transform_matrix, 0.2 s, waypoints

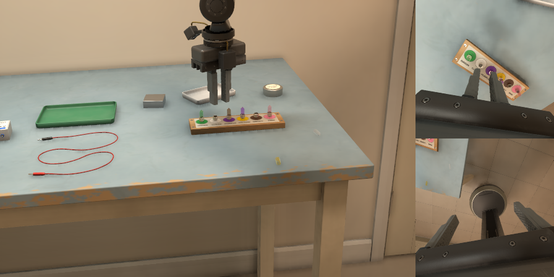R 385 -36 320, 0 0 -100, 0 -100 0, 110. L 685 242 69, 1 0 -100, -8 -100 0, 20. Camera -238 920 489, 75 -52 -41, -58 -81 -3
right matrix: 1.000 0.000 -0.001 0.385 0.000 -1.000 0.000 -0.036 -0.001 0.000 -1.000 0.320; gripper: 0.110
left matrix: 0.997 -0.082 0.006 0.685 -0.082 -0.997 0.001 0.242 0.006 -0.002 -1.000 0.069; gripper: 0.020

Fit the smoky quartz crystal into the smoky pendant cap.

left matrix: 0.972 -0.237 -0.002 0.676 -0.237 -0.972 0.004 0.226 -0.002 -0.003 -1.000 0.053
